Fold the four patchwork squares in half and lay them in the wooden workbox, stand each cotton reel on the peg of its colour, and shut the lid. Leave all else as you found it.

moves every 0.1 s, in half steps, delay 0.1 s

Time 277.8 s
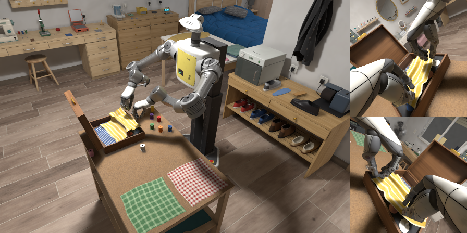C536 R421729588494599487455485412004t517541635i525561635m507561635r489562631e418707701 L443729563486599499599514508004t517460634i524440635m507439635r489439632e525661496

R518550510502496501500 L518552512500504500500e501536506
R505544503 L507544505e501530506
R502532501 L502530501e502524504
R502516501 L502516501
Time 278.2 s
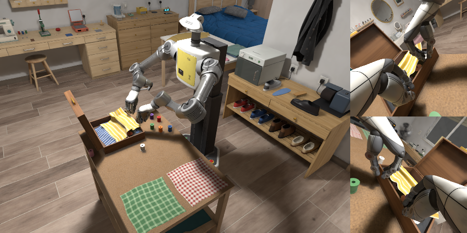C536 R427739591494599487460486410004t517541635i525561635m507561635r489562631e423712706 L449739568486599499599514503005t517460634i524440635m507439635r489439632e526669496

hold
hold
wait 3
R501498498
hold
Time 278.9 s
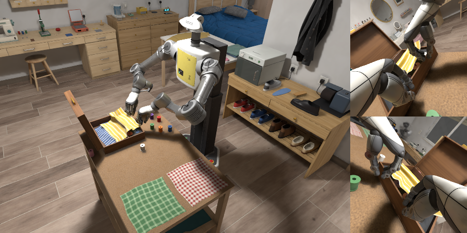C536 R427742591494599487459486410004t517541635i525561635m507561635r489562631e423713706 L449742568486599499599514503005t517460634i524440635m507439635r489439632e527671497

R503498499
hold
hold
L500498500
R498498499 L497498498
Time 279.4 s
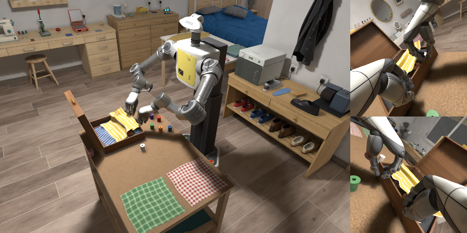C536 R427742591494599487459486410004t517541635i525561635m507561635r489562631e423713706 L449742568486599499599514503005t517460634i524440635m507439635r489439632e527671497

R495498497 L493498495
R493498495 L492498494
R493498495 L492498494
R493498495 L492498494500500500500
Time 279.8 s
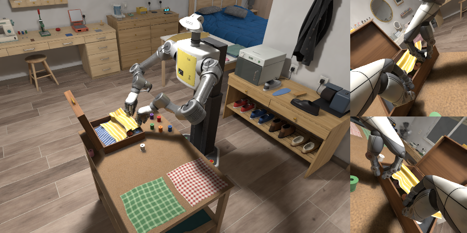C536 R426742590494599487459486410004t517541635i525561635m507561635r489562631e423713705 L447742567486599499599514502005t517460634i524440635m507439635r489439632e526670497

R493498495 L490498493
R493498495 L492498494
R493498495 L492498494
R493498495499500497500 L492498494
